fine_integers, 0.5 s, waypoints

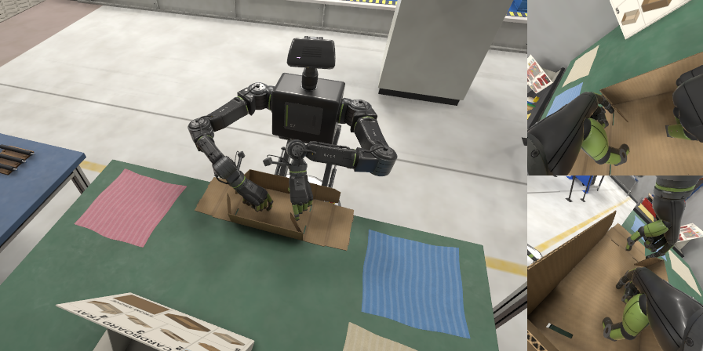R 512 -62 13, 0 2 -100, 0 100 2, 40, tips 16 10 118, 15 87 121, 6 44 74, -10 40 66, -22 39 59. L 520 81 59, 0 0 -100, -91 -42 0, 44, tips 15 -7 120, 15 -87 121, 6 -43 74, -10 -40 66, -22 -39 60. Base. Camera 1233 220 1014, -64 -23 -73, -32 95 -2
51237,-6228,1252,-54,31387,326,3991,1552,1014,11793,1452,8653,12103,617,4357,7445,-1001,4013,6591,-2151,3904,5925,51988,8059,5875,-26435,16960,1,4355,1544,-669,12028,1476,-8707,12054,598,-4342,7401,-1012,-4020,6587,-2167,-3907,5952,0,0,0

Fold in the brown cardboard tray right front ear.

51245,-6618,144,-72,31468,-154,3631,1452,972,11813,1612,7818,12101,617,4438,7430,-1009,4019,6529,-2150,3908,5945,50661,10608,8402,-25603,18217,122,4361,1474,-633,12037,1411,-8717,12113,579,-4338,7496,-1028,-4055,6644,-2103,-4001,5923,4,-1,-1
